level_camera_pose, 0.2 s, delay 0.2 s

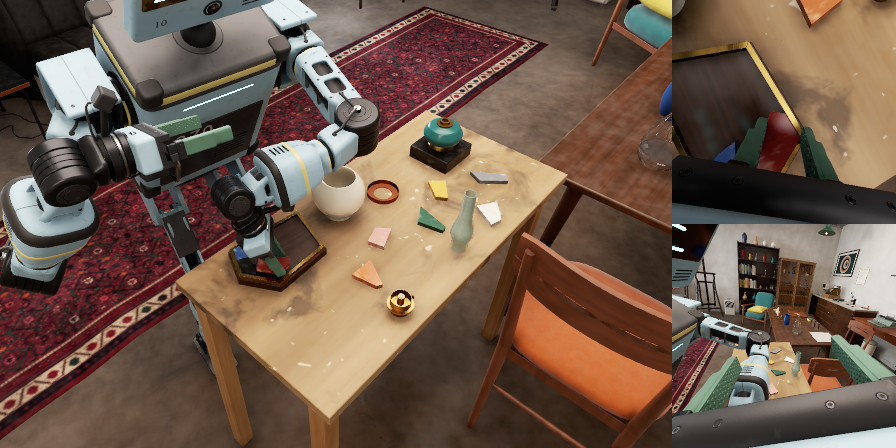R -194 465 684, 81 7 59, 57 -34 -75, 110. L -125 887 792, 36 93 4, 9 1 -100, 41. Base. Camera 1725, 0 70 72, 100 0 0
R451616421581507559557466425110 L469722448536593504509501400041 B500500500

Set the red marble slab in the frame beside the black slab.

L469723448535594504509501400031
